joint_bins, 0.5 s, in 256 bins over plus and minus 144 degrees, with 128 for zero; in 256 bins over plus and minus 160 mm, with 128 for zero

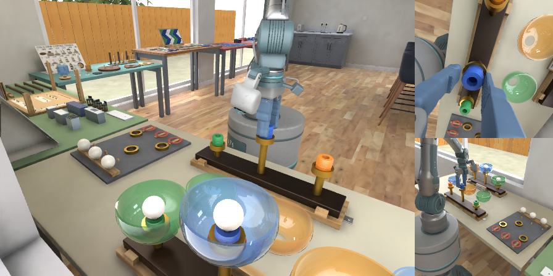R joints -51 9 122 0 49 116, 295 320 194, 0 0 -100, 91 41 0, 46. Torso joints 119. Base. Camera 737 805 484, -43 -79 -44, -88 47 1

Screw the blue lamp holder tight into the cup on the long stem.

125 128 129 128 128 80 131 128 128 128 128
